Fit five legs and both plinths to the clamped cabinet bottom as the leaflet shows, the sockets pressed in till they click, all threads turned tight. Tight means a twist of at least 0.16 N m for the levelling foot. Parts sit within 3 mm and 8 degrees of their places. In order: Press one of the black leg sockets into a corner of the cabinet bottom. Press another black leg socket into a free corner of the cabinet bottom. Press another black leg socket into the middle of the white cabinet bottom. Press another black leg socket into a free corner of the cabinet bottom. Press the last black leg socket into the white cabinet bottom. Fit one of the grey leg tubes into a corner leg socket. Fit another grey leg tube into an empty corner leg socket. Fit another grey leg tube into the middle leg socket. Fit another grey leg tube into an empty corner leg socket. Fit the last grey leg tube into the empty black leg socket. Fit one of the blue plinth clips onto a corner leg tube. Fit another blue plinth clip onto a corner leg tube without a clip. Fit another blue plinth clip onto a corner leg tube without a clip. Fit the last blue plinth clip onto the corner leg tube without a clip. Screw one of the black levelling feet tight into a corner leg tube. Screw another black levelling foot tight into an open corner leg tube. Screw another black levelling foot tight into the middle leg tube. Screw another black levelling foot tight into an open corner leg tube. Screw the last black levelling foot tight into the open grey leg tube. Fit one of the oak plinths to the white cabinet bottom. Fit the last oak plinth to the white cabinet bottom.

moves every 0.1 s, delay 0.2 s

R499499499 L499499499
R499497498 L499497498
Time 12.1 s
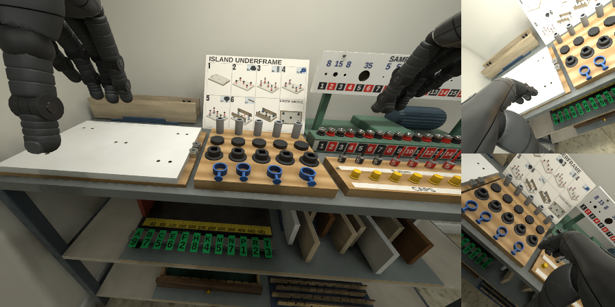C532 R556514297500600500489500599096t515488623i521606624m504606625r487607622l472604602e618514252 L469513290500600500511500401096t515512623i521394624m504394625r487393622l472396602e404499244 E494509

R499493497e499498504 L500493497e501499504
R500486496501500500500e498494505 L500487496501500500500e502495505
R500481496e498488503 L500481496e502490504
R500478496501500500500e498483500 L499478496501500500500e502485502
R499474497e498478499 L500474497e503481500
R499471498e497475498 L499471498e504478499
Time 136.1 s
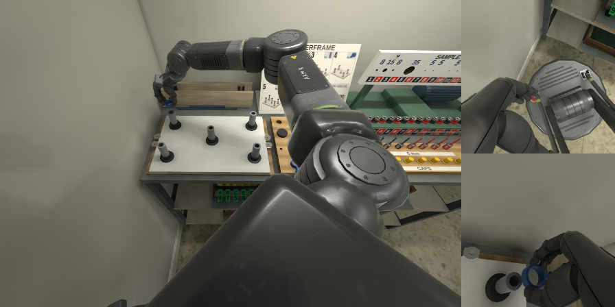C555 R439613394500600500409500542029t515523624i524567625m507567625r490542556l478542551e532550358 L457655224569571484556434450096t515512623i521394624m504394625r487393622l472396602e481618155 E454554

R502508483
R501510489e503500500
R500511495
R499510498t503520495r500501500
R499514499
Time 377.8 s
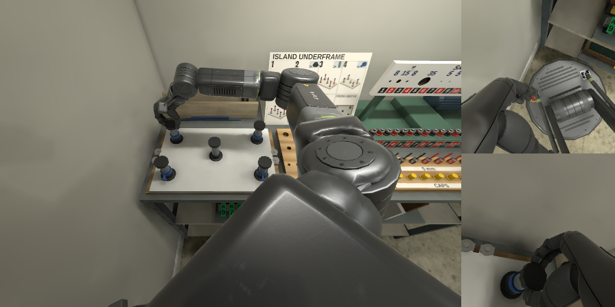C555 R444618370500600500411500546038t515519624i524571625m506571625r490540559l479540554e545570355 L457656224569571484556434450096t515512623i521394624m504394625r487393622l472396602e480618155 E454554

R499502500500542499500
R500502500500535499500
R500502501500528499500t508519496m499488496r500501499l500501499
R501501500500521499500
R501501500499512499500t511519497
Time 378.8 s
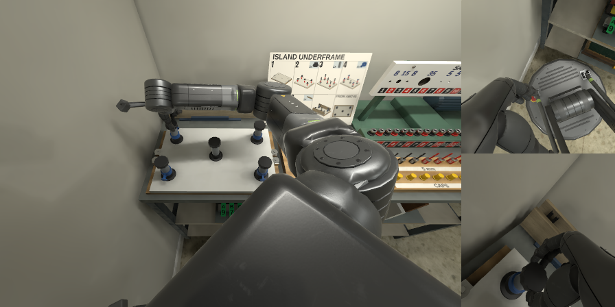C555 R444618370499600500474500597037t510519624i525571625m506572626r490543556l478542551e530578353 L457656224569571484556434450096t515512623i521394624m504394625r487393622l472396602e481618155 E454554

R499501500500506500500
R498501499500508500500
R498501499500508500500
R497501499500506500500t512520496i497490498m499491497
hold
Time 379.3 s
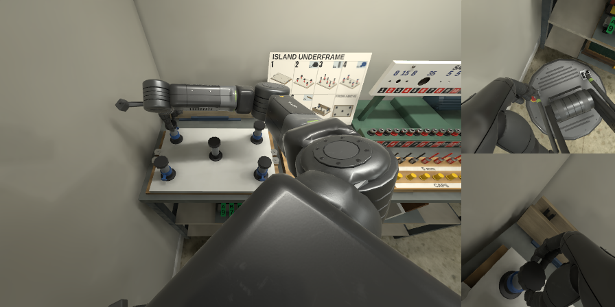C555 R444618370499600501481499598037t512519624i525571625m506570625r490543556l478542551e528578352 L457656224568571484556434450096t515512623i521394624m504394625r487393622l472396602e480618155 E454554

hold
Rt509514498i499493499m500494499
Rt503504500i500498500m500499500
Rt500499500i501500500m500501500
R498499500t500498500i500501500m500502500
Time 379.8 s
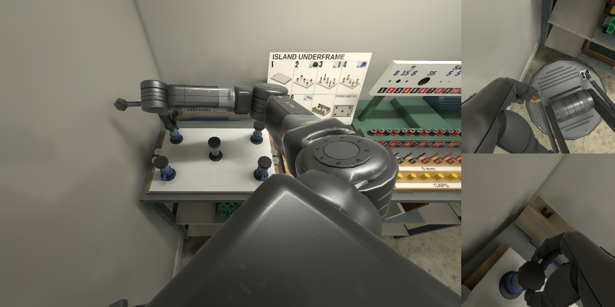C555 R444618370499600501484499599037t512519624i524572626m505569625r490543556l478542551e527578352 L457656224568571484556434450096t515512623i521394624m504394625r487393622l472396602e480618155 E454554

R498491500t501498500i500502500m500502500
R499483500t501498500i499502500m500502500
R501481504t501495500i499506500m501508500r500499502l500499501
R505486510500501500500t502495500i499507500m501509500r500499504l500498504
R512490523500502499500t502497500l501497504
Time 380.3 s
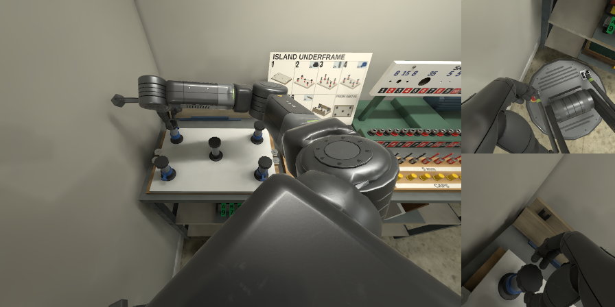C555 R444614370499600501485499599043t512516624i524575626m505573625r490543556l478542551e527577352 L457656224569571484556434450096t515512623i521394624m504394625r487393622l472396602e481618155 E454554

R518494535t502499500r500499506l501499505e518490505
R526497549499503500500e524489505
R531500558500503500500t501500500r500500504l500500503e526490504
R533501562500504500500r500500502e524492502
R533502562500503500500r500500502l500500502e519493501
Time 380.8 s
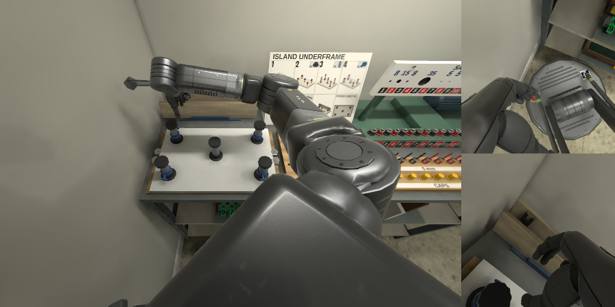C555 R453611385500600500488500599054t514512624i524581626m506581625r490541563l478540557e533573354 L457656224569571484556434450096t515512623i521394624m504394625r487393622l472396602e481618155 E454554

R532502562500504501500e513493501
R532504561501504500500r500500502l501500501
R530505557501504500500
R526506549501503500500
R519505538
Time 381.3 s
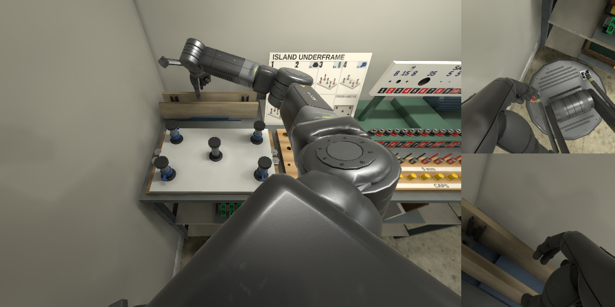C555 R468613415500600499494501600054t515512624i524581626m506581625r490541566l478539559e540570355 L457657224569571484556434450096t515512623i521394624m504394625r487393622l472396602e480618155 E454554

R512505525501501500500
R504503511
R500501503
hold
hold
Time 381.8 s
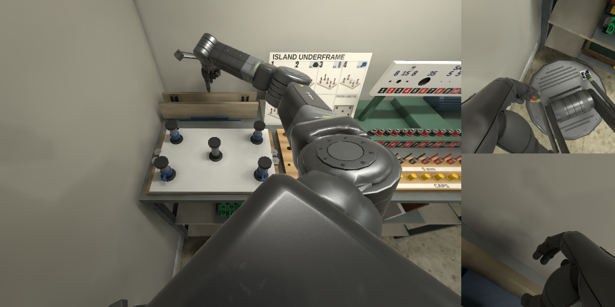C555 R476615430499600500497500600054t515512624i524581626m506581625r490541566l479539559e539569355 L457657224569571484556434450096t515512623i521394624m504394625r487393622l472396602e480618155 E454554

hold
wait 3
R498506499t500505500i500495500m500495500
R498513498
R498522498500500499500t500505500i500495500m500495500
R499526499t500504500i500494500m500495500
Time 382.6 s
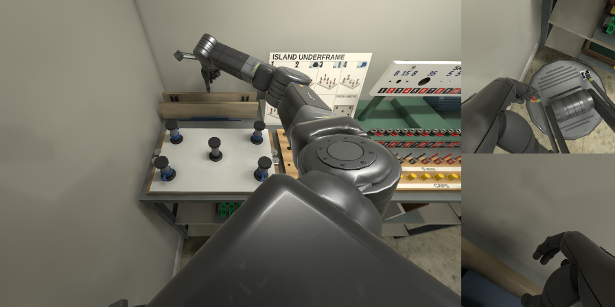C555 R476616430499600500497500600053t515513624i524580626m506580625r490541566l479539559e539570355 L457657224569571484556434450096t515512623i521394624m504394625r487393622l472396602e480618155 E454554

R499525499t500504500i500494500m500495500
R499519499t500504500i500494500m500495500
R499509499500502500500t500504500i500493500m500495500
R499503499500503500500t500504500i500493500m500495500
R499500500500503500500t500504500i500493500m500495500
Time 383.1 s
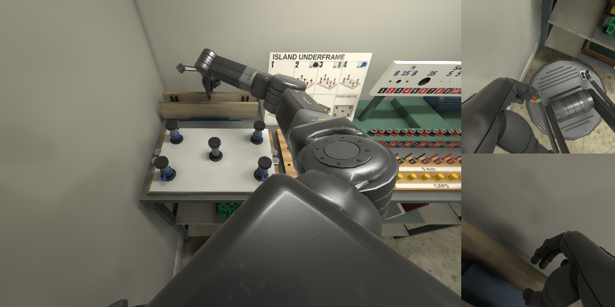C555 R476627429500600500497500600037t515520624i524571626m506572625r490541566l479539559e537574354 L457657224569571484556434450096t515512623i521394624m504394625r487393622l472396602e480618155 E454554

R499499500500501500500t500504500i500493500m500495500
Rt500504500i500493500m500495500
R499499499500499500500t500505500i500493499m500495500
Rt500505500i500498499m500495500
R499499499500499500500t500505500m500495500
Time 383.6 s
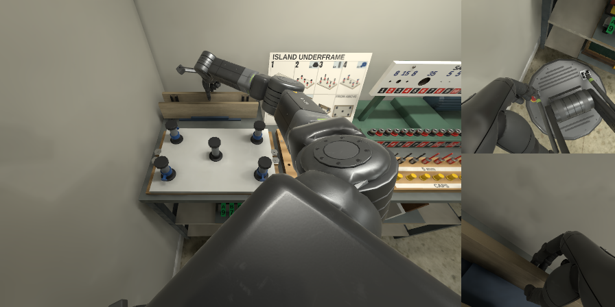C555 R476628429500600500500500600022t515525624i524561626m506564625r490541566l479539559e537575354 L457657224569571484556434450096t515512623i521394624m504394625r487393622l472396602e480618155 E454554

Rt500505500m500495500
R499499500500499500500t500505500m500495500
Rt500505499i499497500m500498499
R500499500500499500500t501512496i499493498m500494496r500500497l500500498
Rt502520492i498490496m500491494
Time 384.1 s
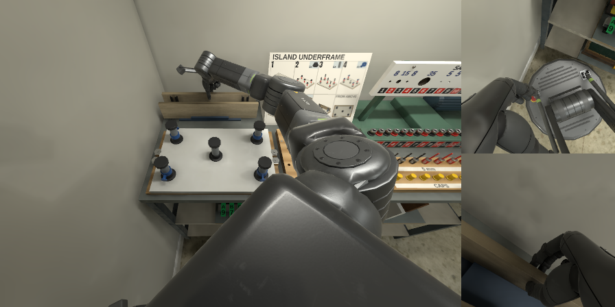C555 R475628429500600500498500600013t515530625i524559625m506559626r490541566l479539559e537575354 L457657224569571484556434450096t515512623i521394624m504394625r487393622l472396602e480618155 E454554

Rt502521492i498490495m499489494r500500497l501500497
Rt502521493i498489496m499489495r500500497
Rl501501498
Rr500500497l501501498
Rr500500497l500500498
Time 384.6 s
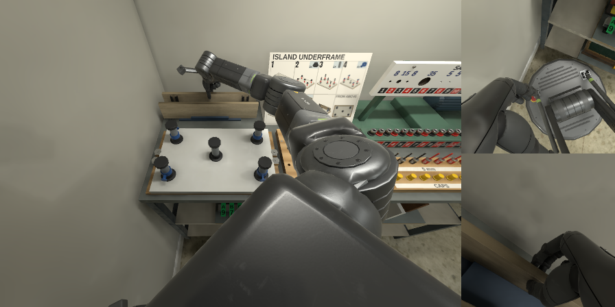C555 R476628429500600500497500600011t515532624i523558625m506558625r490541563l479539556e537575354 L457656224569571484556434450096t515512623i521394624m504394625r487393622l472396602e480618155 E454554

Rl500500498
Rr500501497l500500498
hold
R499498499r500501498l500501498
hold
Rr500501498
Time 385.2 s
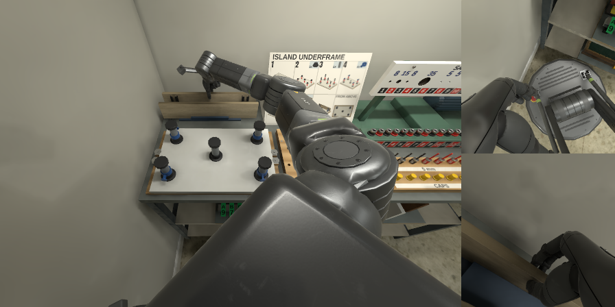C555 R476628429500600500497500600011t515532624i524558625m506558625r490541558l479540553e537575354 L457657224569571484556434450096t515512623i521394624m504394625r487393622l472396602e480618155 E454554

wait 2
R499489500e502493502
R499480500
R498470500
R496465498500499500500
R495461499
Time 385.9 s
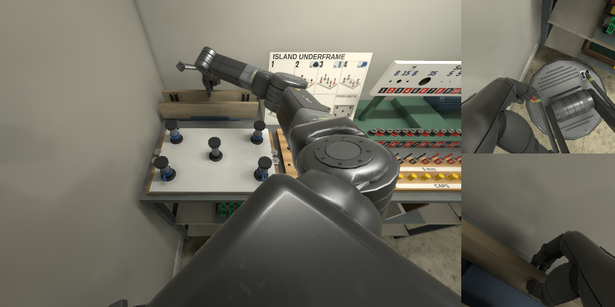C555 R476624429500600500498500600011t515532624i524558625m506558625r490542556l478541551e538573354 L457656224569571484556434450096t515512623i521394624m504394625r487393622l472396602e480618155 E454554

R495459499
R497464498
R498470496
R500477494
R499483491
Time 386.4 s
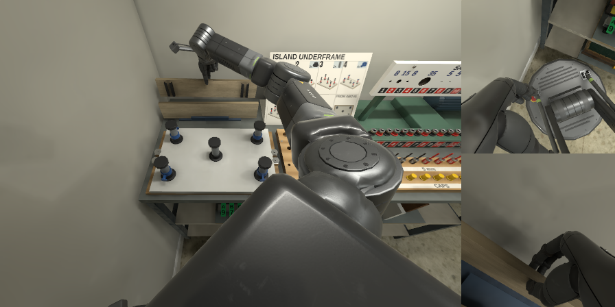C555 R474607429500600500497500600011t515532624i524558625m506557625r490542556l478541551e538567356 L457656224569571484556434450096t515512623i521394624m504394625r487393622l472396602e480618155 E454554

R500488488
R499492485
R499495479
R499497473e515499499
R499498465e517498499
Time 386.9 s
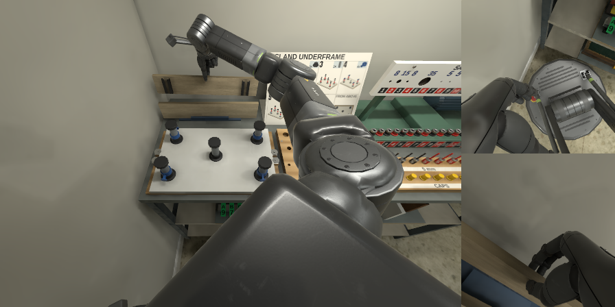C555 R474601424500600500497500600011t515532624i524558625m506557625r490542556l478541551e540565356 L457656224569571484556434450096t515512623i521394624m504394625r487393622l472396602e480618155 E454554

R500498460
R499498460
R500498466499501499500
R504498471
R509498473
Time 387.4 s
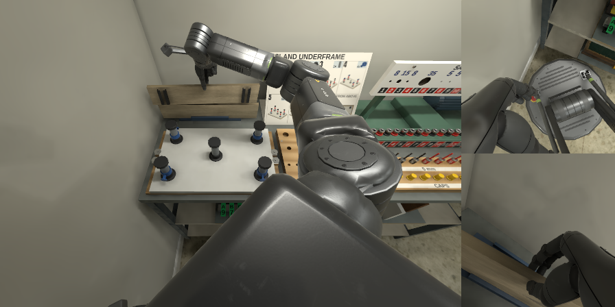C555 R474601407500600501497499600011t514532624i524557625m506558625r490542556l478541551e548565355 L457656224569571484556434450096t515512623i521394624m504394625r487393622l472396602e480618155 E454554

R516497474500500500500
R522498474
R522498476
R518499479
R511501484
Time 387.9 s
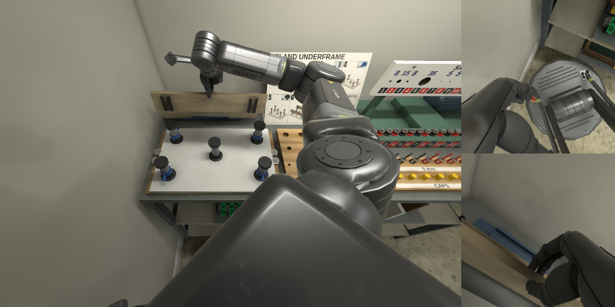C555 R482601394500600501498499600011t515531624i524557625m506557625r490542556l478541551e557565353 L457656224569571484556434450096t515512623i521394624m504394625r487393622l472396602e480618155 E454554

R506505487
R502509490
R500513492
R499515495
R499515497
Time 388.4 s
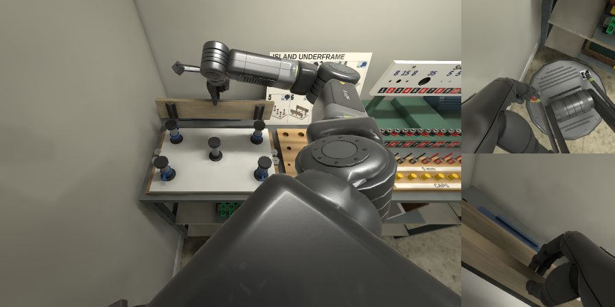C555 R487604387500600500498500600011t515531624i524557625m506557625r490542556l478541551e565564351 L457656224569571484556434450096t515512623i521394624m504394625r487393622l472396602e480618155 E454554

R499509499
hold
hold
R499498500
hold
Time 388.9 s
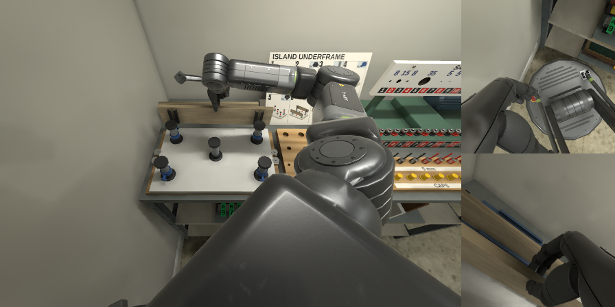C555 R487610386500600500498500600011t515531624i524557625m506557625r490542556l478541551e565566350 L457656224569571484556434450096t515512623i521394624m504394625r487393622l472396602e480618155 E454554

hold
hold
hold
R498499500t501522492m499491496r499501500l500501500
hold
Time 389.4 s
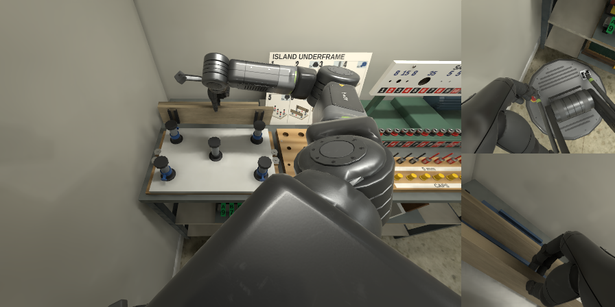C555 R487610386500600500498500600011t515531624i524557625m506557625r490542556l478541551e565566350 L457656224568571484556434450096t515512623i521394624m504394625r487393622l472396602e480618155 E454554

hold
hold
R497497499501502498500
R496497497503503496500
R496499494
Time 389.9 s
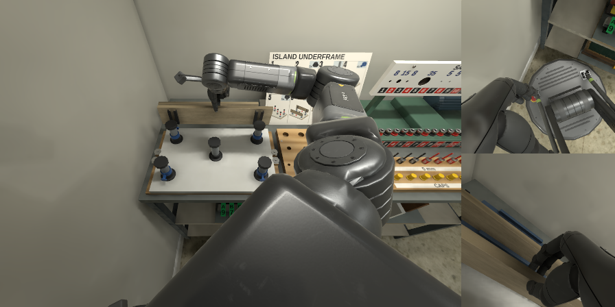C555 R487610386501600500498500600011t514532624i524557625m505558625r489543556l478542551e565566350 L457656224568571484556434450096t515512623i521394624m504394625r487393622l472396602e480618155 E454554

R498501491
R499502490499500499500
R499502490498500499500
R498503493497500500500
R498503496497500500500
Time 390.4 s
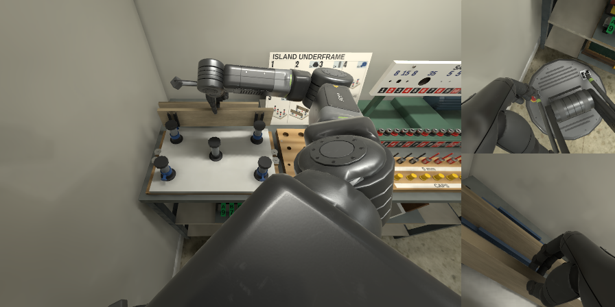C555 R486611383504600502500498600011t514532624i524557625m505558626r489543556l478542551e563567351 L457656224569571484556434450096t515512623i521394624m504394625r487393622l472396602e480618155 E454554

R499503500499500500500
R499503500501500500500e501498500
R499505500503500500500e501499500
R499505500503500500500e500499500
hold
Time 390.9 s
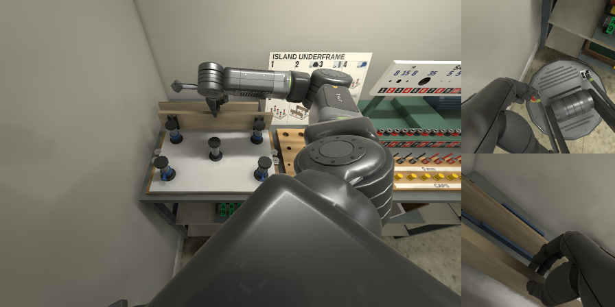C555 R486613382504600501500499600011t514532624i524557625m505558626r489543556l478542551e563568351 L457656224568571484556434450096t515512623i521394624m504394625r487393622l472396602e480618155 E454554

R499500500
hold
hold
hold
R499502500
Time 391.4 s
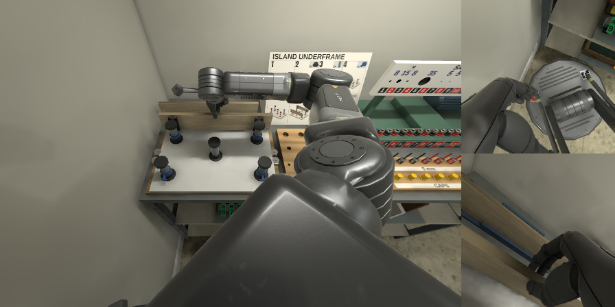C555 R486615382504600503500497600011t514532624i524557625m505558626r489543556l478542551e563568351 L457656224568571484556434450096t515512623i521394624m504394625r487393622l472396602e480618155 E454554

R499505501501501500500
R498508501
R498506501
R498505500
R499503500
hold
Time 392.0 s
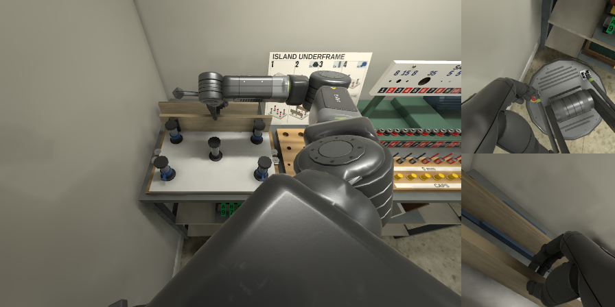C555 R486618382504600503501497600011t514532624i524557625m505558626r489543556l478542551e563569351 L457656224568571484556434450096t515512623i521394624m504394625r487393622l472396602e480618155 E454554

hold
R499500500t502516495i499493498m500492497
R499499500500499499500t501506499i500498499m500497499
Rt500499500i500501500m500501500
Rt500499500i500501500m500501500
R499500500500501500500t500499500i500502500m500502500
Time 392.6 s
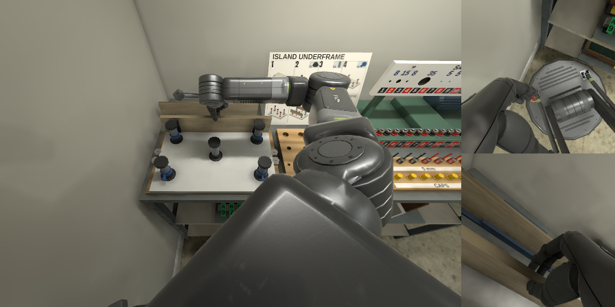C555 R486619382504600504501496600011t515531624i524558625m505558626r489543556l478542551e563569351 L457656224568571484556434450096t515512623i521394624m504394625r487393622l472396602e480618155 E454554

R499498500t500498500i500502500m500502500
R498490500t500495500i500507500m500507500r500499501l500499501
R498480500t500490499i500512500m500512499r500500503l500500503
R498477501t500488500i500515500m500515500r500499504l500499504
R497481503t500492500m501511500l501498506
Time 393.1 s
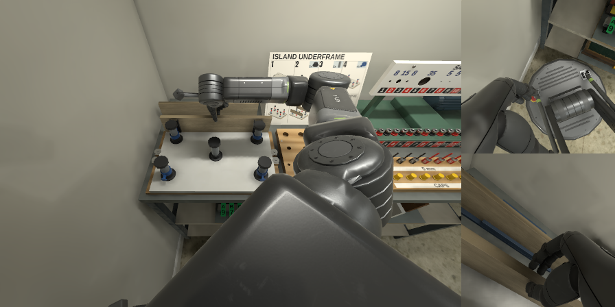C555 R486618383504600504501496600019t515528625i524561625m505562626r489543556l478542551e563569351 L457656224568571484556434450096t515512623i521394624m504394625r487393622l472396602e480618155 E454554

R495488512499500500500r501497504
R491494523499499501500r500498504l501500502
R486501538499498502500l501500502
R482506547498498502500r500500502
R481510549498498502500r500500502
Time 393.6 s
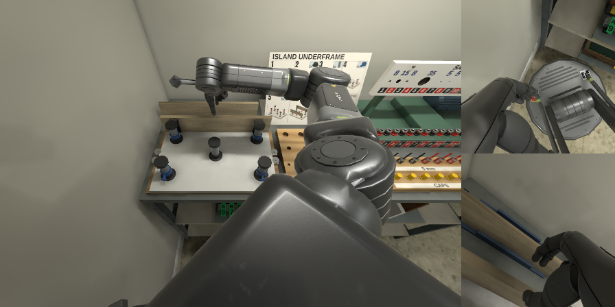C555 R485610387504600503501497600044t514517625i524576625m506577626r490540562l478540558e561567352 L457656224568571484556434450096t515512623i521394624m504394625r487393622l472396602e480618155 E454554

R482511545499498502500
R487512534500498502500r500500502
R491510523e488501502
R495506511
hold
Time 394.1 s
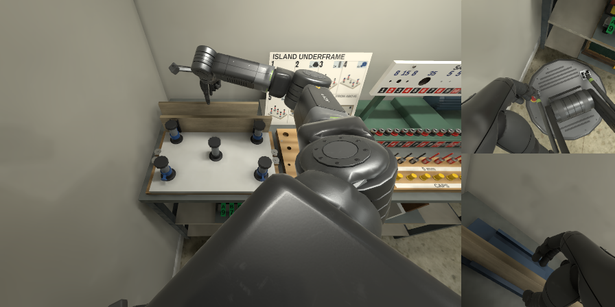C555 R477615408501600500497500600044t514517625i524576625m506577626r490540565l479540559e551570354 L457656224569571484556434450096t515512623i521394624m504394625r487393622l472396602e480618155 E454554

R499500500
hold
hold
R499506500t501506500i500495500m500494500
R500513499
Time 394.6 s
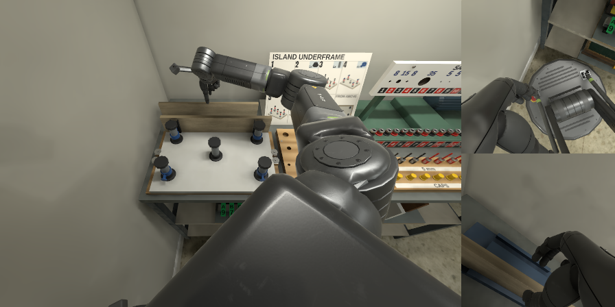C555 R476617411500600500497500600044t514517625i524576625m506577626r490540566l479540559e549570354 L457656224569571484556434450096t515512623i521394624m504394625r487393622l472396602e480618155 E454554

R500522499i500495500m500494500
R500526499t500505500i500495500m500494500
R499525499t500504500i500495500m500494500
R498518499t500504500i500495500m500494500
R498509500t500505500i500494500m500494500
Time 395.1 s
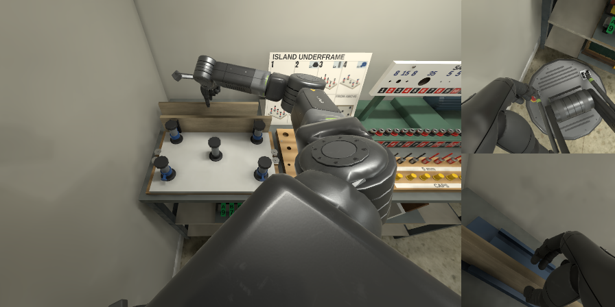C555 R476624410500600500497500600032t515523625i524570625m506570626r490540566l479540559e550573353 L457656224568571484556434450096t515512623i521394624m504394625r487393622l472396602e480618155 E454554

R499503500500501500500t500505500i500495500m500494500
Rt500505500i500494500m500494500
Rt500505500i500494500m500494499
Rt500505500i500494500m500499499
Rt499500500i500494500
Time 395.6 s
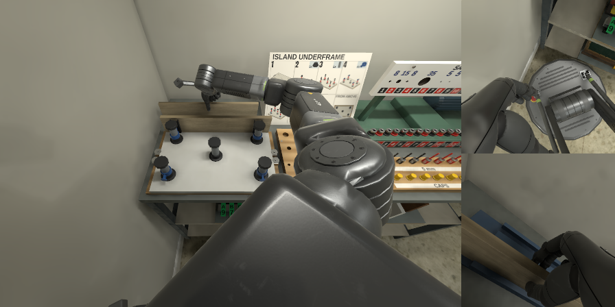C555 R476629410500600500498500600016t515530625i524562626m506561626r490540566l479540559e549575353 L457656224569571484556434450096t515512623i521394624m504394625r487393622l472396602e480618155 E454554

Rt500507498i499497499m500495498r500501499
Rt501516495i498493497m499490497r500500497l500500498
Rt502525490i497490495m499488495
Rt503526490i498488495m499488494r500500497l501500497
Ri498488495m499487494r500500497
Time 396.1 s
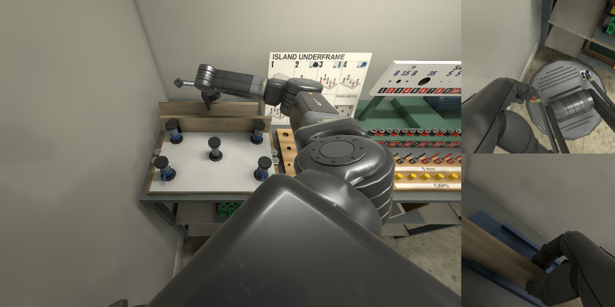C555 R476629410500600500498500600012t515532625i524558626m507558625r490540565l479540559e549575353 L457656224569571484556434450096t515512623i521394624m504394625r487393622l472396602e480618155 E454554

Rr500500497l501501498
Rr500500497l500500498
R499498500r500500497l500500498
R499491500
R499482500r500501497l500501498
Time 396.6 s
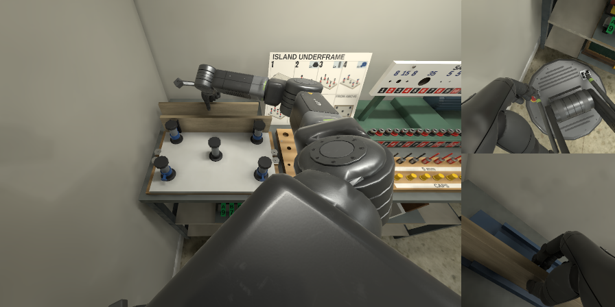C555 R476629410500600500498500600010t515533624i524558625m506558625r490540560l479540555e549575353 L457656224569571484556434450096t515512623i521394624m504394625r487393622l472396602e480618155 E454554

R497471500
R496464499
R495458499r500501499l500501498
R495455499
R496456500e497482505
